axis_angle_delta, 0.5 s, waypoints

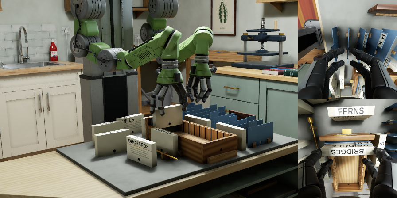R 495 -94 139, -1 0 -100, 1 100 0, 121, tips 18 -68 147, 18 69 146, -18 49 150, -18 -49 150. L 407 124 134, 0 -12 -99, 100 0 0, 15, tips 18 15 146, 18 -15 146, -18 -15 147, -18 15 147. Base. Camera 1609 -971 446, -80 56 -19, 58 82 -3

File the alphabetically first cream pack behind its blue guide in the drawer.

right position: 0.0 0.0 -1.7; rotation: -0.37 -0.93 0.01 0.6; gripper: 10.6; thumb: 0.0 1.2 0.3; index: 0.0 -1.8 0.3; middle: 0.0 0.0 0.0; ring: 0.0 0.0 0.0
left position: 0.1 -0.2 -1.1; rotation: -0.02 0.12 -0.99 1.0; gripper: 1.5; thumb: 0.0 0.0 0.0; index: 0.0 0.0 0.0; middle: 0.0 0.0 0.0; ring: 0.0 0.0 0.0
base: 0.0 0.0 0.0
